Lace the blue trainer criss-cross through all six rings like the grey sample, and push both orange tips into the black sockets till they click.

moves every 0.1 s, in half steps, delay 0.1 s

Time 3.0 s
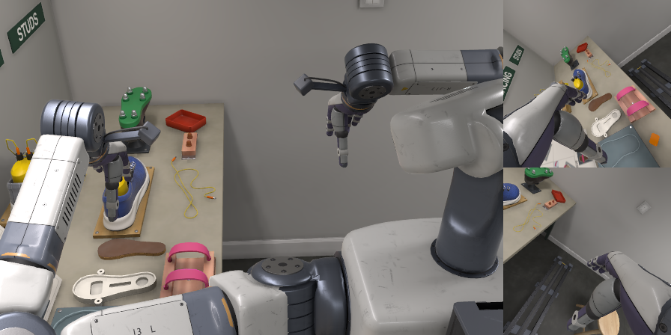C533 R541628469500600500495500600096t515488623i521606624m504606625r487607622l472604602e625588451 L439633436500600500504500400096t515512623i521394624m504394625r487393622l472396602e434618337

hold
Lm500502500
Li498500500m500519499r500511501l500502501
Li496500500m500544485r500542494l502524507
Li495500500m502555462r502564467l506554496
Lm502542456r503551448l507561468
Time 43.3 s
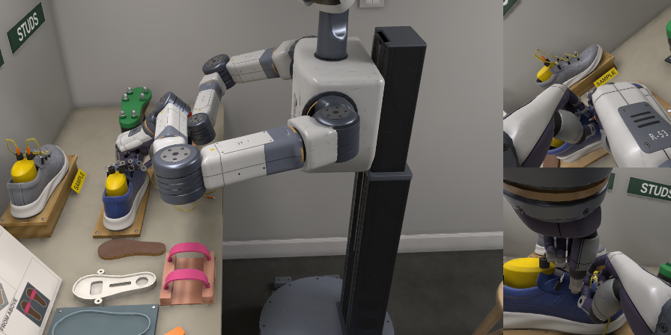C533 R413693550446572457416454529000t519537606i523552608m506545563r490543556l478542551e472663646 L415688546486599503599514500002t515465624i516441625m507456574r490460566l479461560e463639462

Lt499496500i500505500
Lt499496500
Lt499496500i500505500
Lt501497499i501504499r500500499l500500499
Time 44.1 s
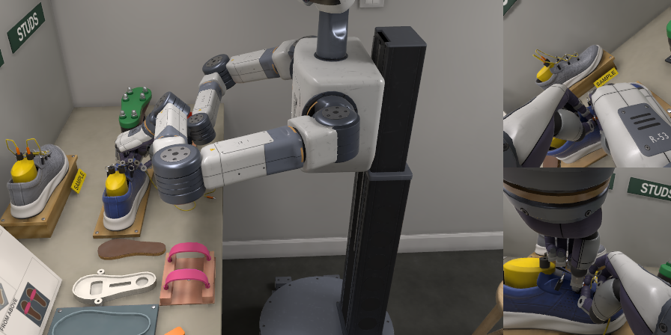C533 R413693550446572456416454529000t519537606i520552608m506545563r490543556l478542551e472663646 L415688546486599503599514500000t515460624i516446626m507456571r490460563l479461557e463639462

Rt501498500i504502500
Rt501496500i503504500
Rt500491501i501511500m500499503r500499502l500499501
Rt500491502i498512500m500499507r501496503l501498505
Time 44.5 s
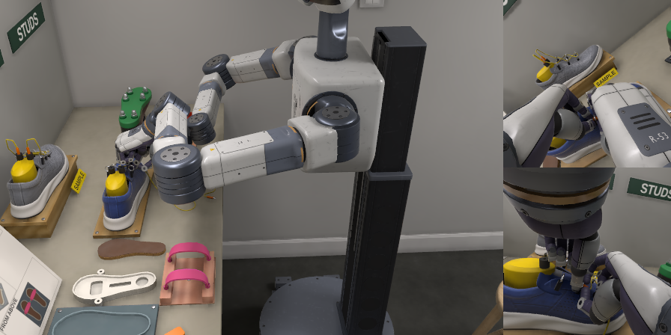C533 R413693550446572457416454529001t519534606i523555608m506545563r490543556l478542551e472663646 L415688546486599503599514500000t515461625i516446626m507456569r490459562l478460556e463639462

Rt499492502i496509500m500498507r500499505l500499503
Rt499500500i497502500m500499507r500499503l501499506
Rt499504499i498498500m500500505r500501505
Ri498498500r500499505l501499504
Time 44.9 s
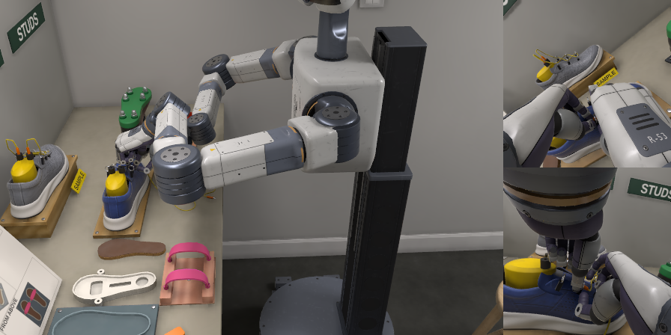C533 R413693550446572457416454529012t518527608i520565608m506543571r490541561l478540556e472663646 L415688546486599503599514500000t515461625i516446626m507456569r490459562l478460556e463639462

Rm500501502r500499505
Rr500500502
R502498503496498501500r500500501 L500498497
R507492510491494504500 L500496493
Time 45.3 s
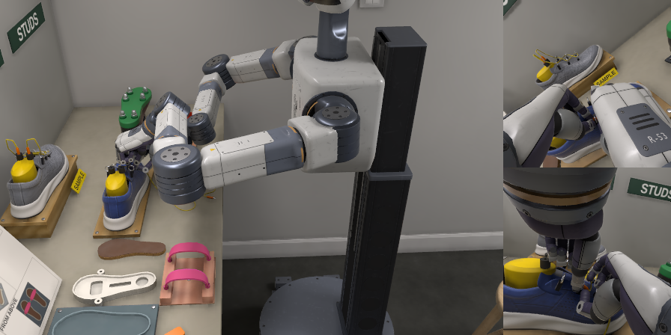C533 R413693550446572456416454529008t518530607i518563608m506544574r490540566l479539559e472663646 L415688546486599503599514500000t515461625i516446626m507456569r490459562l478460556e463639462

R509484513490492502500 L500492490497500500500
R510476510493490500500 L502490489492500499500e498478501
R502470503499490496500e501468519 L501484487489498498500e497476502
R497466495509490491500 L500480486490498497500e498478501
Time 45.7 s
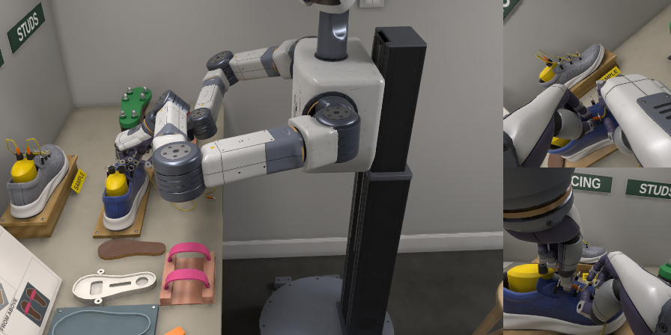C533 R415688552449569449414455526008t518530607i518563608m506544574r490540566l479539559e474660652 L415686543487599499599513500000t515461625i516446626m507456569r490459562l478460556e463636461

R490464490516492488500 L492474486495498493500
R490468485520494486500 L484470487505498487500
R488470486520494486500 L476464487512496482500
R491474487518494487500 L474468487515496480500
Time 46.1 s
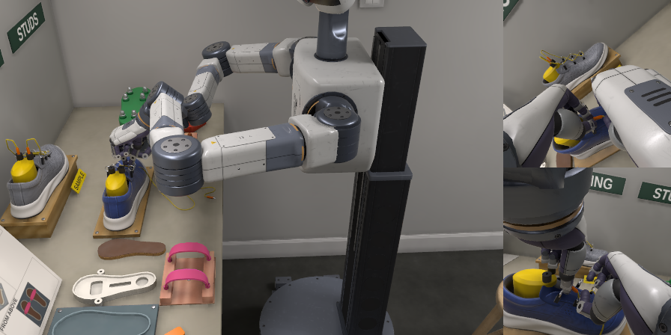C533 R414683550456578455410460518008t518530607i518563608m506544574r490540566l479539559e471654650 L414681542493600499600507501000t518461625i516447626m507456569r490459562l478460556e463634461

R494480492511496492500 L479478491512496482500
R498490497
R500498500502500499500
hold
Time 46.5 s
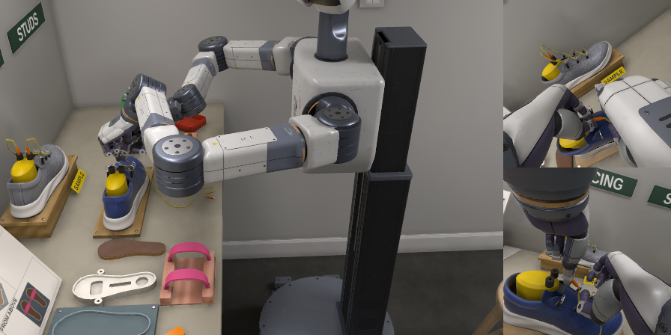C533 R413680549461583459408463513008t518530607i518563608m506544574r490540566l479539559e468648648 L411677540503600505600497503000t515461625i516447626m507456569r490459562l478460556e463633460

hold
hold
hold
hold
L498502501
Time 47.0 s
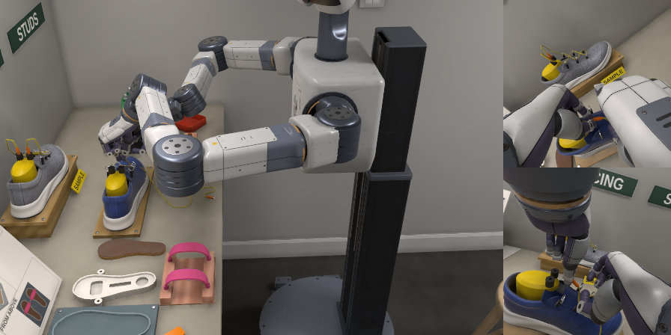C533 R413680549461583459408463513008t518530607i518563608m506544574r490540566l479539559e468648648 L411677540503600505600497503000t515461625i516447626m507456569r490459562l478460556e463633460

hold
L500502500
hold
hold
R496504498484502499500e506508505
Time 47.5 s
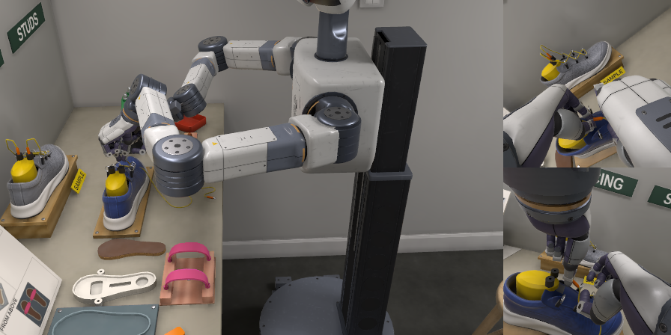C533 R413680549461583459408463513008t518530607i518563608m506544574r490540566l479539559e468648648 L411678540503600505600497503000t515461625i516447626m507456569r490459562l478460556e463633460

R493510493470504499500
R490514492460506499500
R490516490460506499500
R488516486470504499500
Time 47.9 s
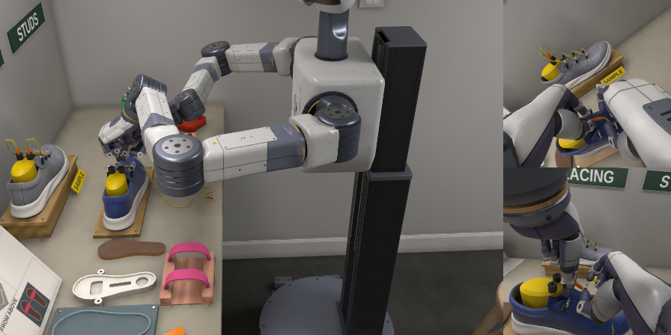C533 R411681547461573444408468523008t518530607i518563608m506544574r490540566l479539559e470653649 L411678540503600505600497503000t515461625i516447626m507456569r490459562l478460556e463633460

R490516482483502500500
R494510487493502500500
R498504494
hold
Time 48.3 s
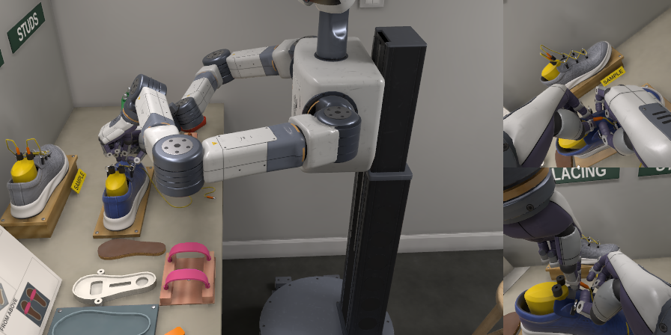C533 R410684544460567437408471528008t518530607i518563608m506544574r490540566l479539559e471659648 L410678540503600505600497503000t515461625i516447626m507456569r490459562l478460556e463633460

R500500500
hold
Rt500505500i501495500
hold
Ri501494500
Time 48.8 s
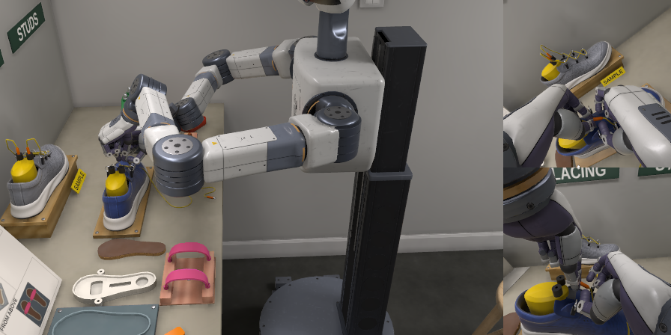C533 R410684544460567437409471528005t518533607i518561608m506544574r490540566l479539559e471659648 L411678540503600505600497503000t515461625i516447626m507456569r490459562l478460556e463633460

Ri500494500
Ri500495500
Rt500497500i501494500
Rt500499498i500498498
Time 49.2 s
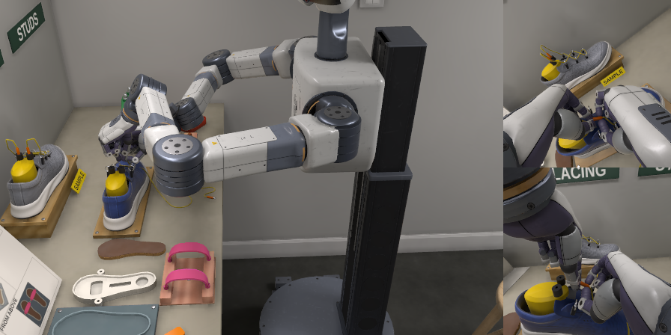C533 R410684544460567437409471528000t518535607i519555609m506544574r490540566l479539559e471659648 L411678540502600505600497503000t515461625i516447626m507456569r490459562l478460556e463633460

Rt501504497i501496496m500500498r500500498l500500498
Rt501509495i501494495m500500497r500500497
Rt501509496m500500497l501500497
Rt500508497i501493497m500500497r500500497
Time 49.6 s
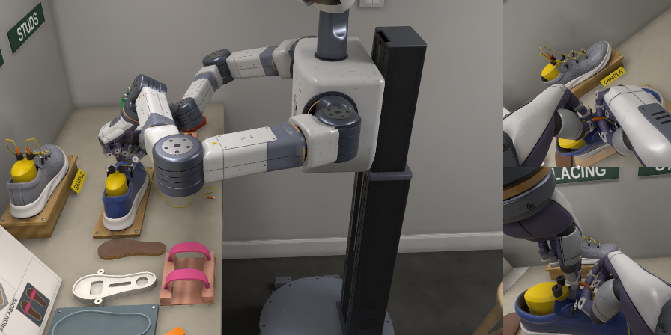C533 R410684544460567437409471528000t518536605i519553607m507544572r490540564l479539557e471659648 L411678540503600505600497503000t515461625i516447626m507456569r490459562l478460556e463633460

Ri502492496m500500497r500500497l501501498
Rt501508497m500500497l500500498 Lt502494498m500500499r500500499l501499499
Ri501491495m500500497r500500497l500500498
Ri497492496m500500497l500500498
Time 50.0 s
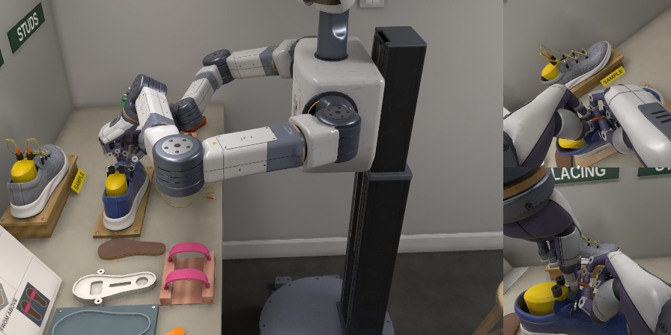C533 R410684544460567437409471528000t518537605i524552607m507544568r490540561l479540555e471659648 L411678540503600505600497503000t515462625i516448626m507456569r490459561l479460555e463633460

hold
Rt501509496i500491495m500500497r500501498l500501498 Lt500497499i500502499
Lt500499500i500501500
Lt500502500i500498500
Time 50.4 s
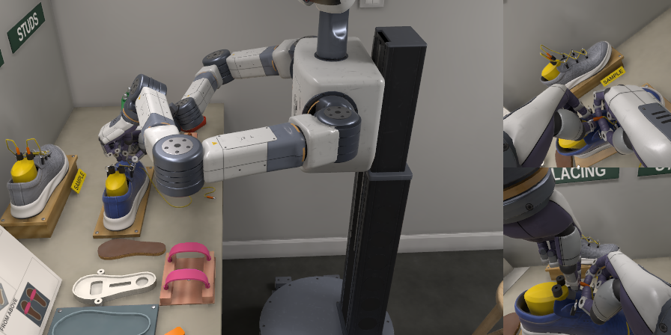C533 R410684544460567437408471528000t518537605i519553608m507544565r490540558l479540553e471659648 L411678540503600505600497503000t515462625i516447626m507456568r490459561l479460555e463633460

Rm500501498r499501499l500501499 Lt500504500i500497500
Lt500507499i499492499m500500501r500500501l500500501
Lm500500503r500500502l500501502
Rr500502499 Lt500502500i499495500m500501504r500501503l500502503
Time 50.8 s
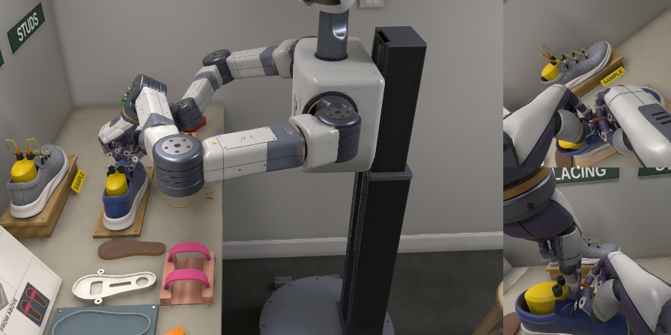C533 R410684544460567437408471528000t517537605i519553608m507545563r490541557l478541551e471659648 L411678540502600505600497503003t515467624i516443625m507456569r490459561l479460555e463633460

Lt500499500r500501503
Lm499500502r500500502l500500502
Lm499500502r500500502
R497500502503500498500 L491496491503498498500l500500501
R491500504514500495500e487474495 L476486476510492493500m500500501
